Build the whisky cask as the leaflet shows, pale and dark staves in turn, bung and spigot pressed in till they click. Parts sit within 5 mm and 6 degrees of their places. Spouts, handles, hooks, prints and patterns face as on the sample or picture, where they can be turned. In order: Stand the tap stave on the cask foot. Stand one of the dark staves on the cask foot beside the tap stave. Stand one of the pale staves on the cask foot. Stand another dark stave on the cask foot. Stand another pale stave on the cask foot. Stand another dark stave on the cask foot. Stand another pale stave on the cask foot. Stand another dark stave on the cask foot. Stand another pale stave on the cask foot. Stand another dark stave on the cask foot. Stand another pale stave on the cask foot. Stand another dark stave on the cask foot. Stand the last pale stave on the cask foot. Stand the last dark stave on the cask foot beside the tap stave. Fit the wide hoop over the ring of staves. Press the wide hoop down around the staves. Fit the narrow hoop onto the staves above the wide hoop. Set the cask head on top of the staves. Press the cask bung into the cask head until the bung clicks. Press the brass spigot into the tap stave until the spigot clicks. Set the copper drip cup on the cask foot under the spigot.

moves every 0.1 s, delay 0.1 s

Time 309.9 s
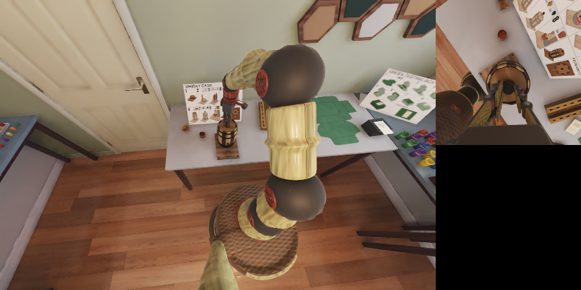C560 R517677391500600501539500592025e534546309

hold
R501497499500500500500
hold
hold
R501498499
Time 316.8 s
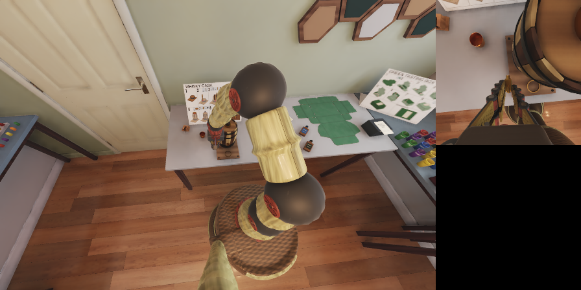C560 R500711366499599511600501504015e523554309

R543495466499497499500
R538497477499497499500
R532500490
R519502507500499499500
R507503518500499499500
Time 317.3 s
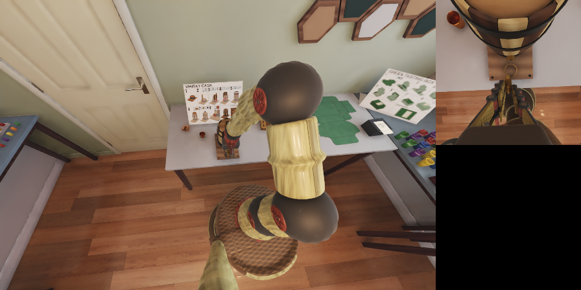C560 R519710355498599510600501509015e533549302

R501502518
R500501510
hold
R501498499
hold
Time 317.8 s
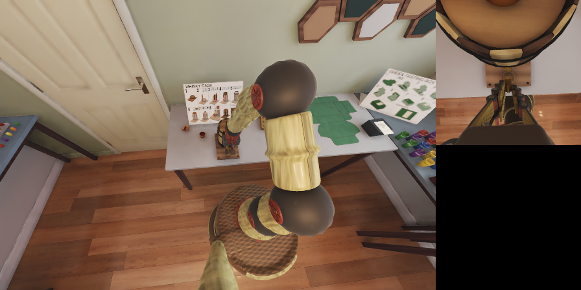C560 R520712361499600510600500509015e533551306

hold
hold
hold
hold
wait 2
R501499504
